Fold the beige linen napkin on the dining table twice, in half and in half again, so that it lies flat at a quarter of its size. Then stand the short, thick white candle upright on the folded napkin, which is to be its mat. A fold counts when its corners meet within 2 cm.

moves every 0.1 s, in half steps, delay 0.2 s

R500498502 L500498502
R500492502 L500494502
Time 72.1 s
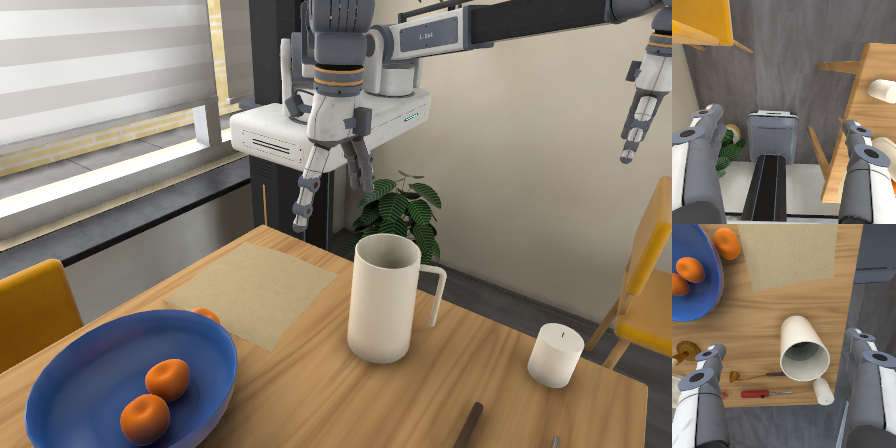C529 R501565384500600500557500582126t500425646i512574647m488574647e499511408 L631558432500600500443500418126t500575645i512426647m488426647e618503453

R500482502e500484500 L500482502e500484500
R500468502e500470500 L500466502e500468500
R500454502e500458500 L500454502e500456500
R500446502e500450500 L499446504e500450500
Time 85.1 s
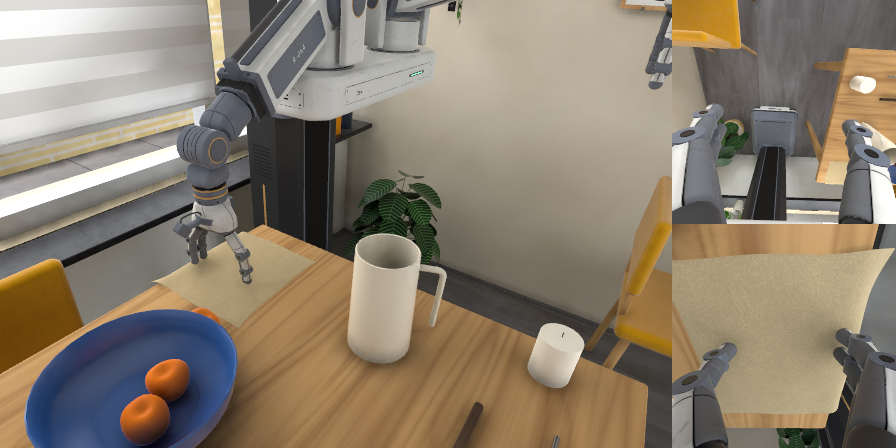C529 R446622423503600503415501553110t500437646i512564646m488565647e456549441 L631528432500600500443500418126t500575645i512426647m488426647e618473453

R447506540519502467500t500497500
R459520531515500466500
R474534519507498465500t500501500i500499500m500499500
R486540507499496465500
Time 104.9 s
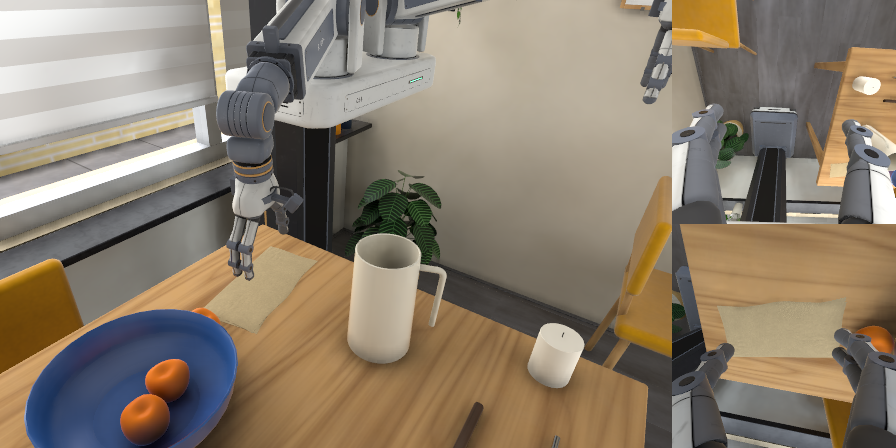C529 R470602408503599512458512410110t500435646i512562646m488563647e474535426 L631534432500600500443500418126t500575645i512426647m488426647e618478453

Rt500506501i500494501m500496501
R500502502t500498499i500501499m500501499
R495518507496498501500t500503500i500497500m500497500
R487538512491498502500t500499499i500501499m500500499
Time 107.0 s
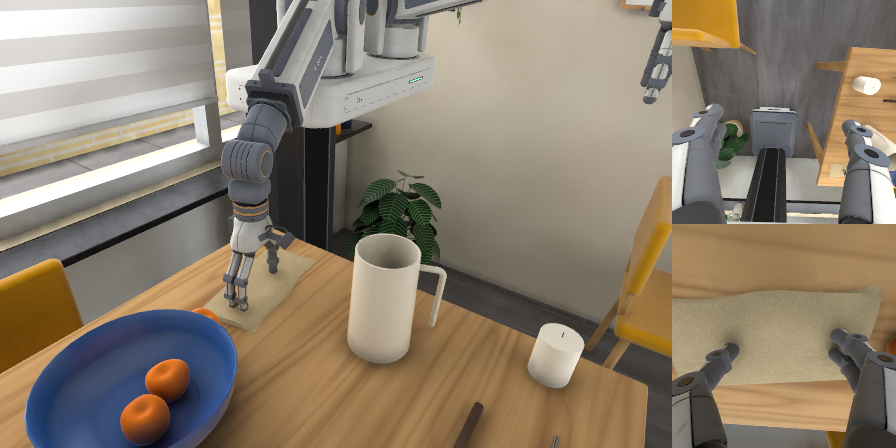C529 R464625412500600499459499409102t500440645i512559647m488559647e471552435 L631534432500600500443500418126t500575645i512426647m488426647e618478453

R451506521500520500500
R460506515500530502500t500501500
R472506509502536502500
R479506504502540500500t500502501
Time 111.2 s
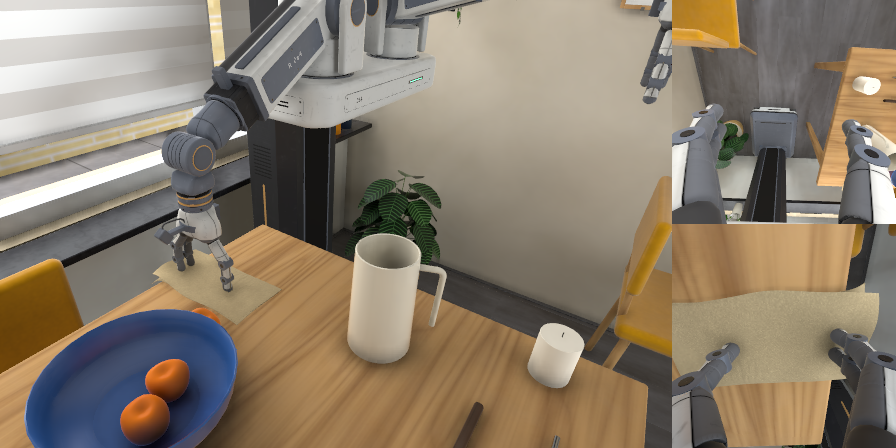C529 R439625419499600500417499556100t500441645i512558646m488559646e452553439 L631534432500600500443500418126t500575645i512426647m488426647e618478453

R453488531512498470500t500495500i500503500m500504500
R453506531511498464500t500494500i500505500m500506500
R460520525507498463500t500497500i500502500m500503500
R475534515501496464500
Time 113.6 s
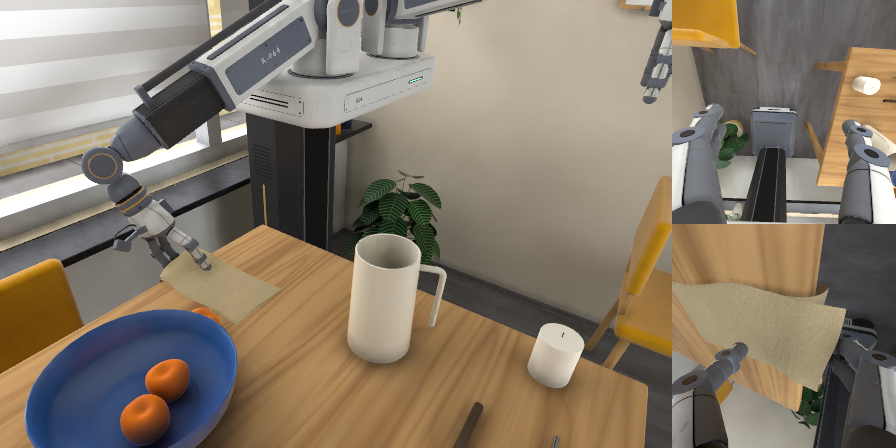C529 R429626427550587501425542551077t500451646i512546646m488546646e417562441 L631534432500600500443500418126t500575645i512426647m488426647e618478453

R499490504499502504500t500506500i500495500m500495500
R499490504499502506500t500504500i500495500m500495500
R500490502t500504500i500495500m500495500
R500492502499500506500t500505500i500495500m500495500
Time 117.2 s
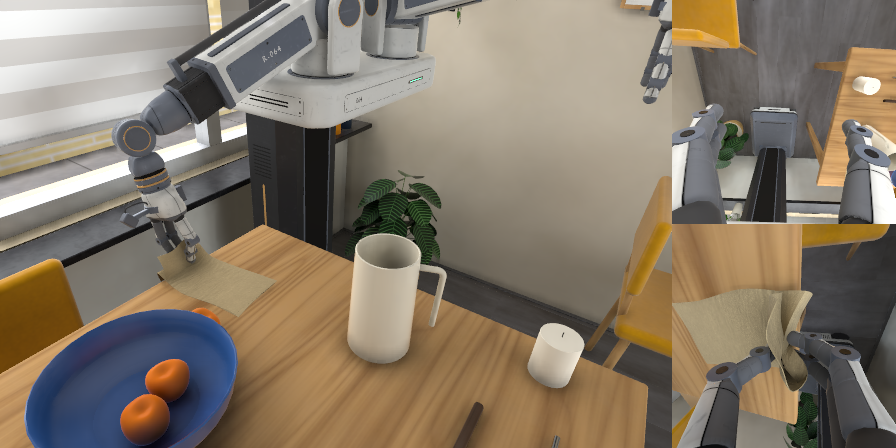C529 R428621428526596492420526555006t500489645i512511646m488511646e430552448 L631534432500600500443500418126t500575645i512426647m488426647e618478453

hold
hold
hold
hold
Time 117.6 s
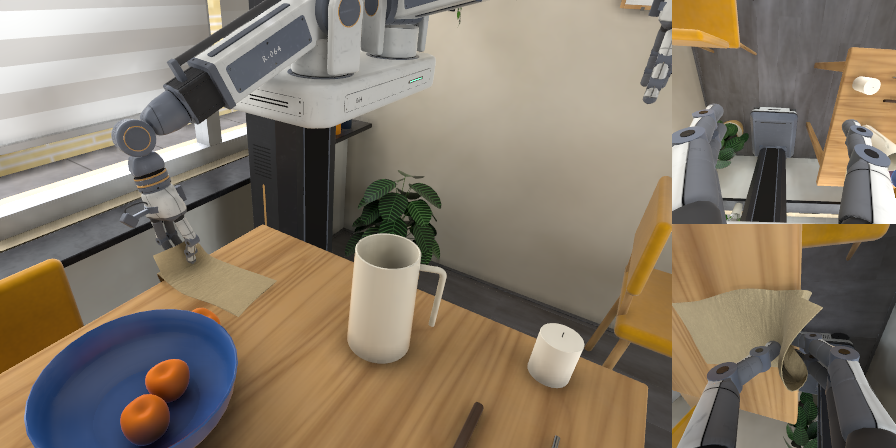C529 R428621428526596492420526555006t500488645i512512647m488512647e430552448 L631534432500600500443500418126t500575645i512426647m488426647e618478453

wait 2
Rt500499500
R497496504502500498500t500498500i500502500m500501500
R497496504504500499500t500492500i500508500m500507500
R497498504504500499500t500495500i500504500m500504500
R497498504504498499500t500490500i500510500m500510500
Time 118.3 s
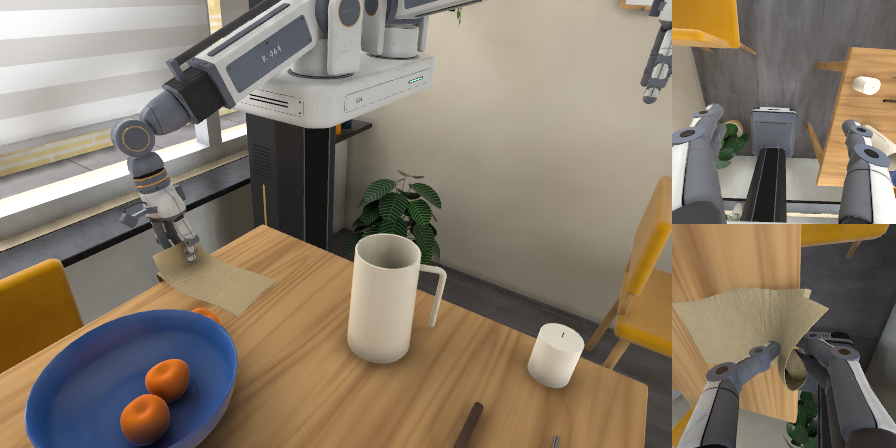C529 R427621428527596493420526555008t500487645i512512647m488512647e429552448 L631534432500600500443500418126t500575645i512426647m488426647e618478453

Rt500496500i500504500m500504500
R498498502502498500500t500492500i500509500m500509500
R498498502504500501500t500496500i500504500m500504500
R495498503504500501500t500493500i500507500m500507500
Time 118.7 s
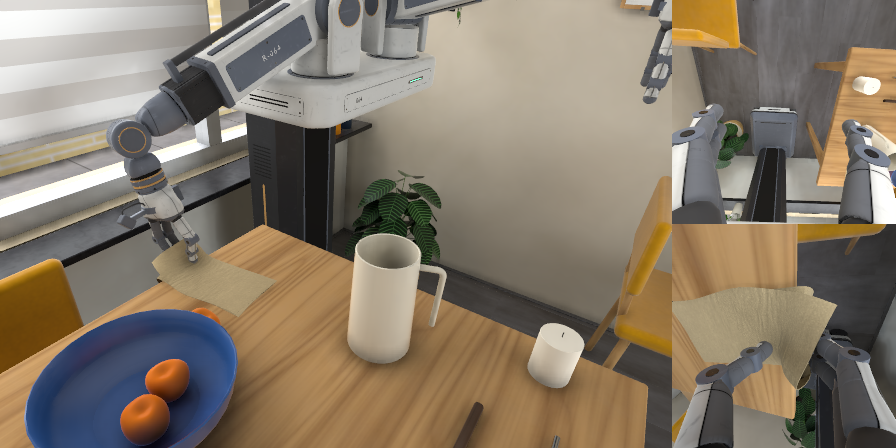C529 R427621429527596496420525555024t500479645i512520647m488520647e428552447 L631534432500600500443500418126t500575645i512426647m488426647e618478453

R497498504504500499500t500496500i500504500m500504500
R497498504t500493500i500507500m500507500
R498498502504498501500t500496500i500504500m500504500
R498498502504498501500t500494500i500506500m500506500
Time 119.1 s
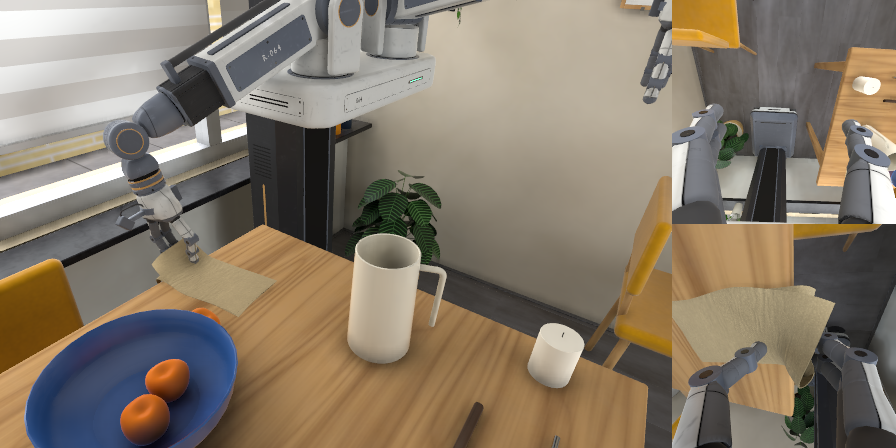C529 R426621429527596499420523556038t500472645i512527647m488527647e427552445 L631534432500600500443500418126t500575645i512426647m488426647e618478453

R498500502
R497500504504500499500t500494500i500506500m500506500
R499500504t500497500i500504500m500504500
R500500502504500499500t500494500i500506500m500506500
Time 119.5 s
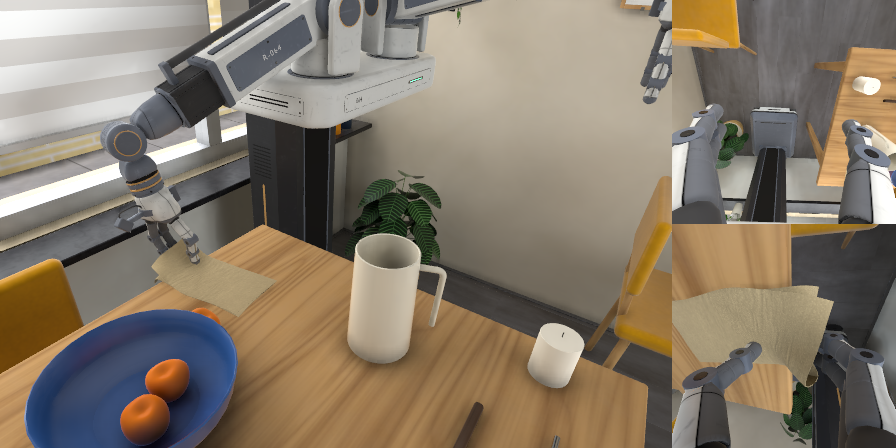C529 R426622429527596502420522555050t500466645i512533647m488533647e427552444 L631534432500600500443500418126t500575645i512426647m488426647e618478453

R500502502t500496500i500504500m500504500
R498502502504498501500t500494500i500506500m500506500
R498500502504498501500i500504500m500504500
R498500500t500494500i500506500m500506500
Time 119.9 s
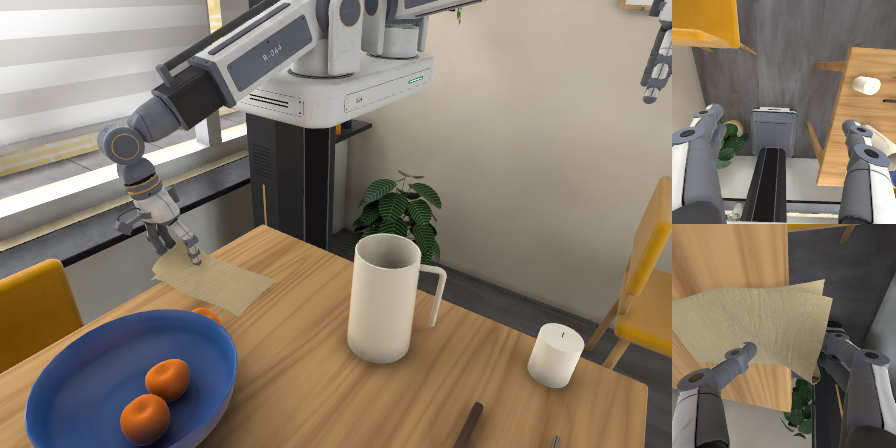C529 R426622430528596505420521556061t500460645i512538647m488538647e426553443 L631534432500600500443500418126t500575645i512426647m488426647e618478453

R500502502502500498500t500497500i500504500m500504500
R500502502504500499500t500495500i500506500m500506500
R500502502504498499500i500504500m500504500
R500502500502498498500t500494500i500506500m500506500
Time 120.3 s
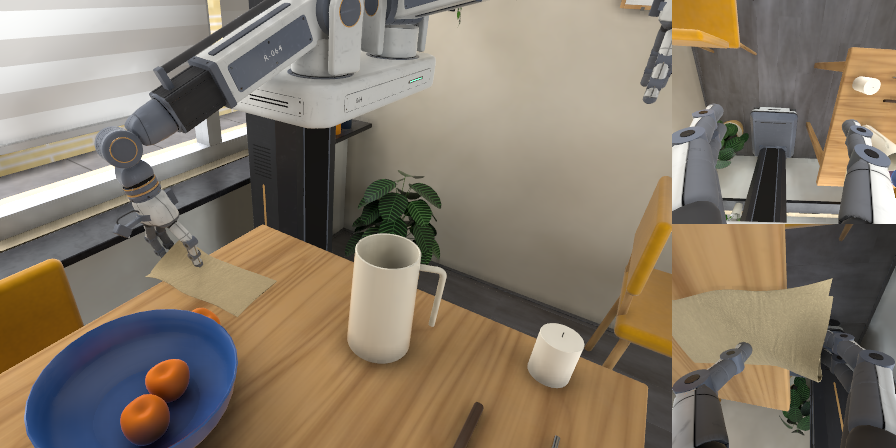C529 R425623430528596507419520556071t500455645i512543647m488543647e425554442 L631534432500600500443500418126t500575645i512426647m488426647e618478453

R500502500502500498500t500496500i500504500m500503500
R500504500503500496500t500494500i500506500m500506500
R502504500t500497500i500503500m500503500
R502506500501498494500t500494500i500506500m500506500
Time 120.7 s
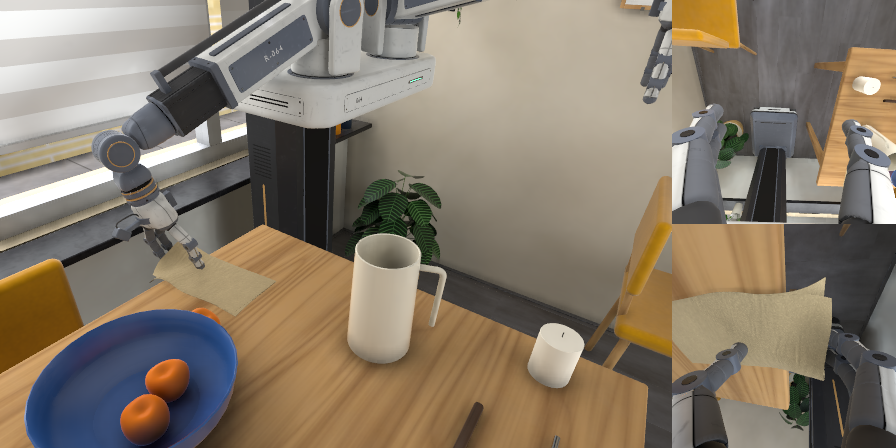C529 R425624430529595510419519556082t500450645i512549647m488549647e425555440 L631534432500600500443500418126t500575645i512426647m488426647e618478453

R502506500502498492500t500497500i500503500m500503500
R502508498500500492500t500494500i500506500m500506500
R502508498499500494500t500497500i500503499m500503499
R504508499499498494500t500494500i500506499m500506499
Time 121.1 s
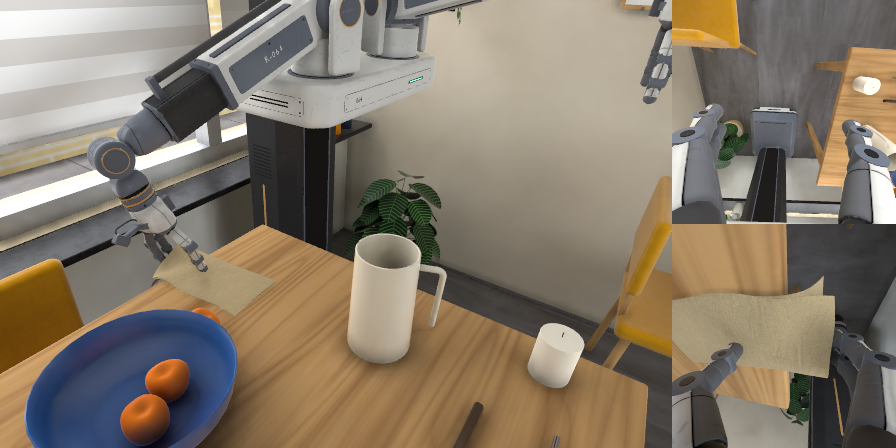C529 R425626429533594511420522555092t500445645i512554647m488554647e423557438 L631534432500600500443500418126t500575645i512426647m488426647e618478453

R502506498499498494500
R502504500501500496500i500504500m500504500
hold
hold
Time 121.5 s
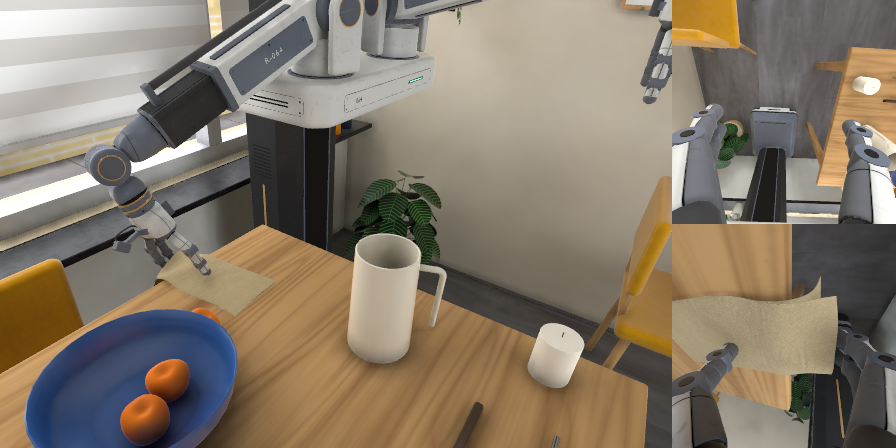C529 R426628429538592511420526554104t500439646i512560646m488560646e421560438 L631534432500600500443500418126t500575645i512426647m488426647e618478453

hold
hold
hold
hold
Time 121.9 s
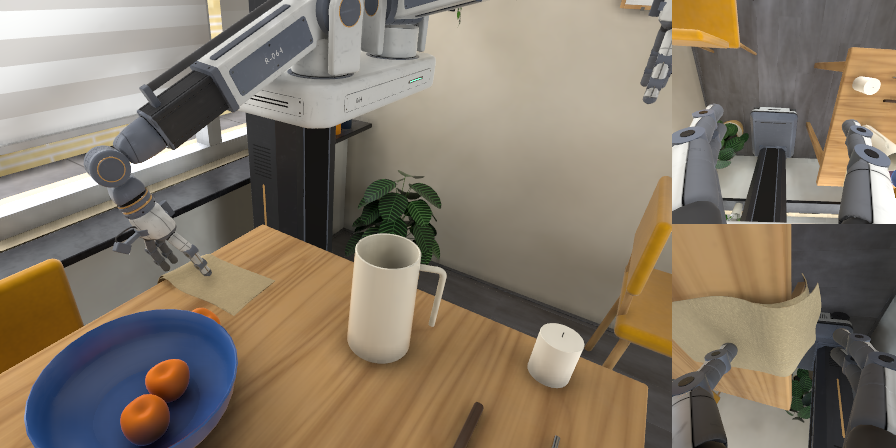C529 R426628429538592511420526555106t500438645i512561646m488561646e420561438 L631534432500600500443500418126t500575645i512426647m488426647e618478453

hold
hold
hold
hold
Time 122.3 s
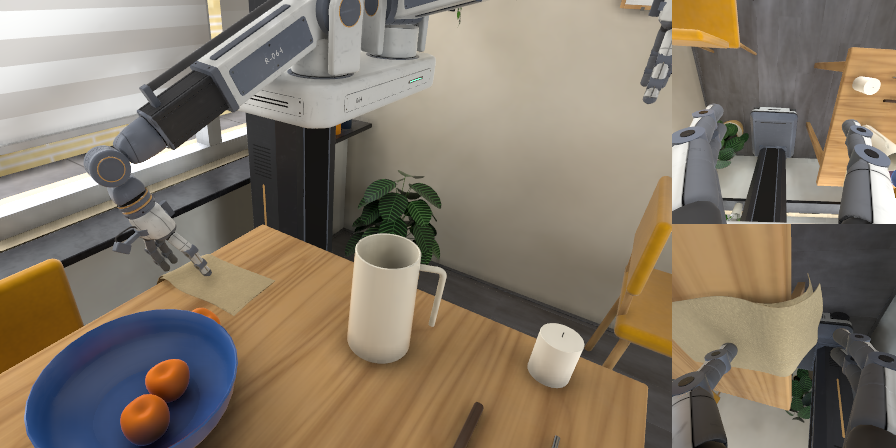C529 R426628429538592511420526555106t500438645i512561646m488561646e420561438 L631534432500600500443500418126t500575645i512426647m488426647e618478453

hold
hold
hold
hold
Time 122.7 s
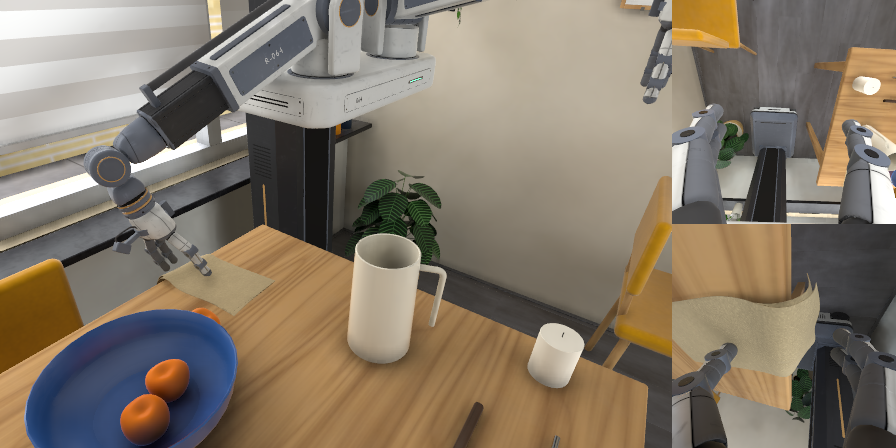C529 R426628429538592511420526555106t500438645i512561646m488561646e420561438 L631534432500600500443500418126t500575645i512426647m488426647e618478453

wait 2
R500498500502500502500
R500500500503500505500
R502502500505500507500
R504502501505500507500
R502500500505500507500
R502502500503500505500
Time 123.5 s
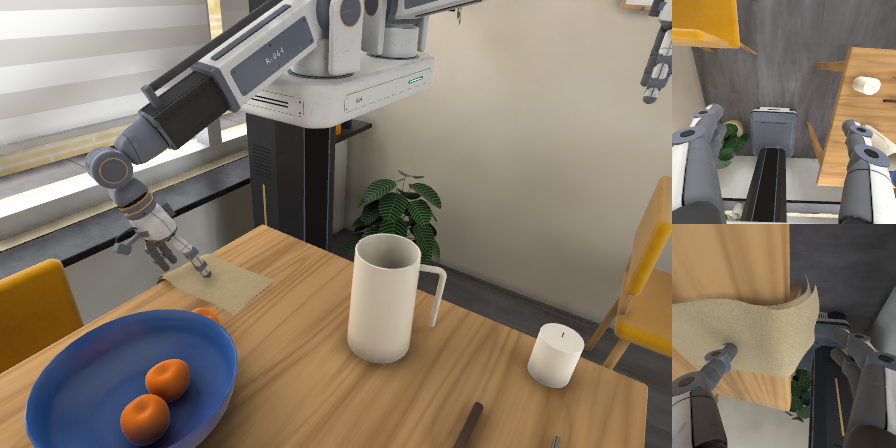C529 R426629429535593513420522555106t500438645i512561646m488561646e422561436 L631534432500600500443500418126t500575645i512426647m488426647e618478453

R502502500503500505500
Rt500498500i500502500m500502500
R505504497
R507504495t500497500i500502500m500502500
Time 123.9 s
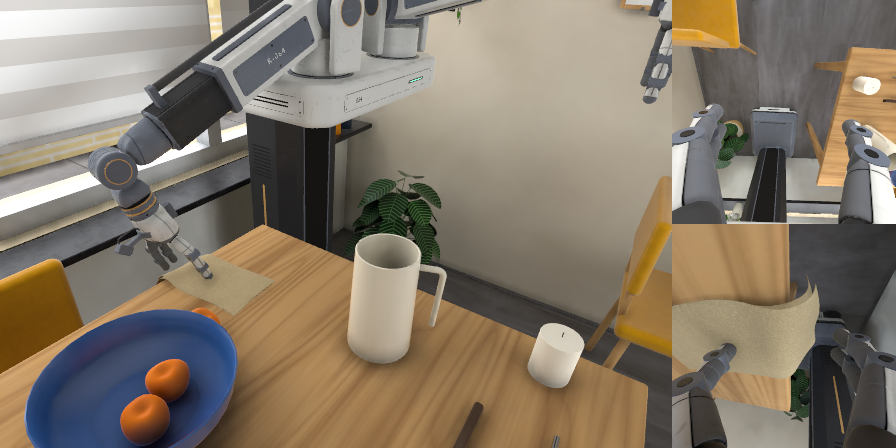C529 R426629429532594515419518556107t500437645i512561646m488561646e423560435 L631534432500600500443500418126t500575645i512426647m488426647e618478453

R507502493t500496500i500503500m500504500
R507502493503500505500t500496501i500503500m500503500
R507502493t500494500i500505500m500505500
R507502495t500497501i500503500m500502500
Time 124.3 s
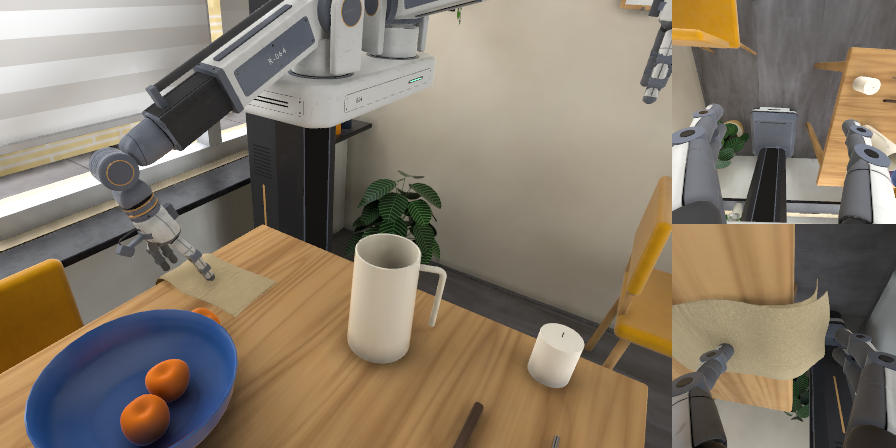C529 R427629428532594516419518556113t500434645i512564647m488564646e424560434 L631534432500600500443500418126t500575645i512426647m488426647e618478453

R507502495t500496500i500505500m500505500
R507502493t500500501i500503500m500502500
R507502493501500504500t500500501i500505500m500505500
R507500495t500502502
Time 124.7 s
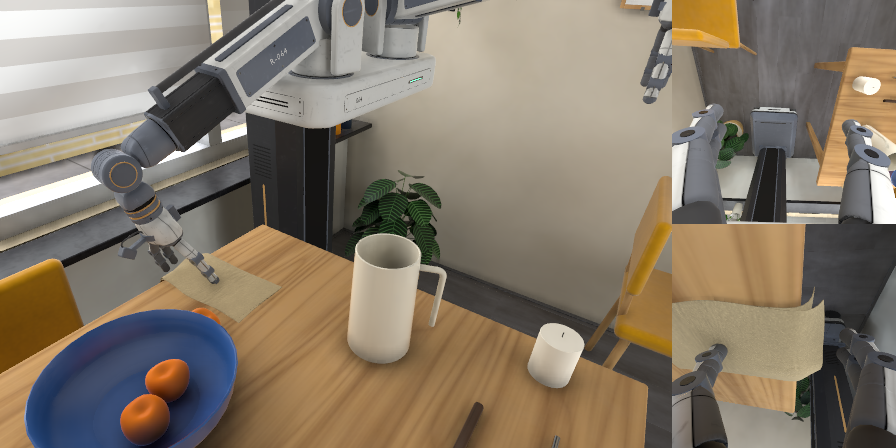C529 R428629427531594516419517556124t500427645i512568646m488568646e426560433 L631534432500600500443500418126t500575645i512426647m488426647e618478453

R505500497t500504502
R502502498t500505503
R502502500504500503500t500506503
hold
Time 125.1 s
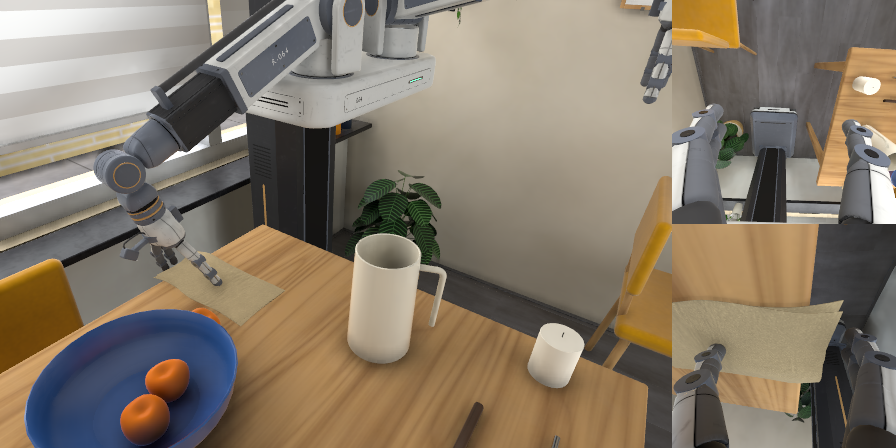C529 R430629425530594516419516556126t500425645i512574646m488574646e427560432 L631534432500600500443500418126t500575645i512426647m488426647e618478453

hold
hold
R500504508495500495500t500503501i500497501m500497501
R499506514491500486500t500509503i500492503m500492503
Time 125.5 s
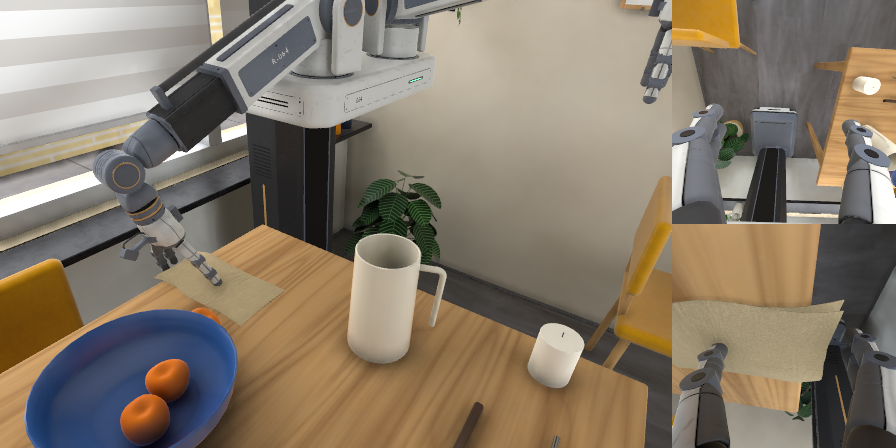C529 R430628425530594517419516556126t500426646i512574646m488574646e427560432 L631534432500600500443500418126t500575645i512426647m488426647e618478453

R497504514491500484500t500503500i500497501m500498501
R496502509491500484500t500509503i500492503m500492503
R497504505493498486500t500497498i500500499m500500499
R497506504495498487500t500499497i500499498m500499498
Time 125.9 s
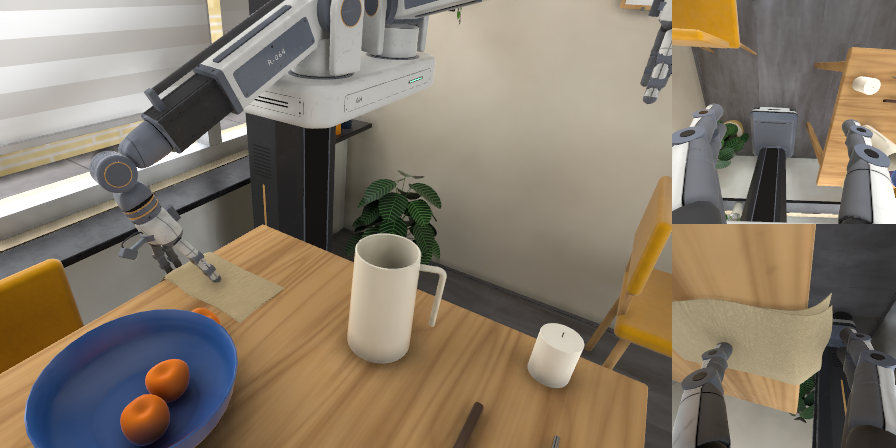C529 R430629427539591511421527555121t500432648i512569648m488570648e423562435 L631534432500600500443500418126t500575645i512426647m488426647e618478453

R498504502496498489500t500498497m500501498
R498502502496500489500t500502499i500499499m500498499
R500500502496500491500t500504500i500496500m500496500
R502500500495500493500t500505500i500495500
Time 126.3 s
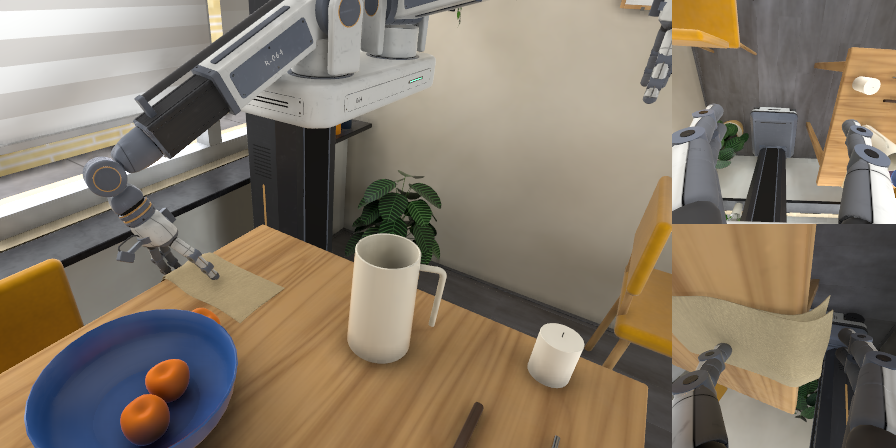C529 R429631427547588508423537552118t500432646i512567647m488568647e418565437 L631534432500600500443500418126t500575645i512426647m488426647e618478453

R504500499495500495500m500496500
R504500499497500495500i500496500m500496500
R504498501497500495500t500502500i500496500
R504498499497500495500t500506500i500496500m500496500
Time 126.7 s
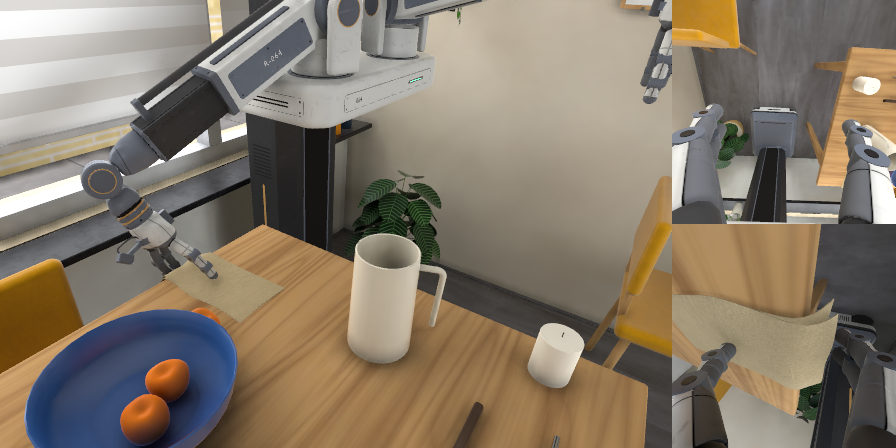C529 R430631427552585505425542551108t500437646i512562647m488562647e416567438 L631534432500600500443500418126t500575645i512426647m488426647e618478453

R504496499497500495500t500503500i500496500
R502496498497500495500t500506500i500496500m500496500
R502494500t500502500i500496500m500496500
R502492502t500506500i500496500m500493500
